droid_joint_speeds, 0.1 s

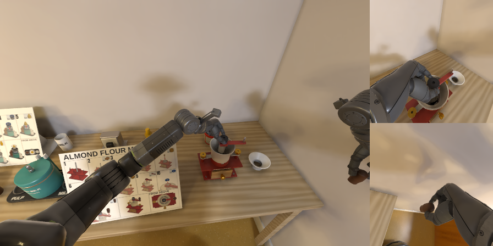R joints 104 56 -104 96 72 -115 121, 443 -413 303, -15 0 -99, 0 -100 0, 13, tips 15 27 124, 15 65 125, 6 45 63, -10 43 56, -22 41 51. L joints 49 16 -44 85 44 -59 54, 578 -27 223, -4 -63 -77, -100 5 0, 15, tips 18 -26 124, 15 -69 124, 7 -44 69, -10 -40 61, -21 -40 55. Torso joints 349. Base. Camera 81 20 692, 75 19 -63, 24 -97 0

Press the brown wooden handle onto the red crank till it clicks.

[0.00, 0.00, 0.00, 0.01, 0.00, 0.00, 0.01, 1.00, 0.000, 0.000, 0.000, 0.000, 0.000, 0.000, 0.000, 0.000, 0.000, 0.000, 0.000, 0.000, 0.000, 0.000, 0.000, 0.34, -0.15, 0.04, -0.91, 1.41, -0.18, -1.82, 1.00, -0.010, 0.035, 0.030, -0.011, -0.033, 0.028, 0.001, 0.000, -0.019, 0.000, 0.000, 0.000, 0.000, 0.000, 0.000, 0.000, 0.000, 0.000, 0.00]
